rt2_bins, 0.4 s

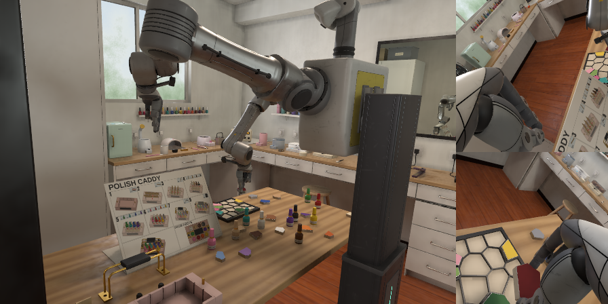R 544 -89 126, 2 -2 -100, 52 -85 2, 28, tips 13 20 134, 16 80 135, 7 48 68, -12 47 60. L 525 399 451, 2 -2 -100, -75 66 -3, 0, tips 17 -41 133, 20 -54 135, 7 -47 74, -11 -44 65. Base. Camera -398 973 579, 69 -70 -19, -71 -71 3

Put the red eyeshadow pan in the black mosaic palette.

0 177 109 102 128 129 207 222 127 127 128 128 128 128 128 128 128 128 128 128 128 128 128 128 128 128 255 128 128 128 128 128 128 128 128 128 128 128 128 128 128 128
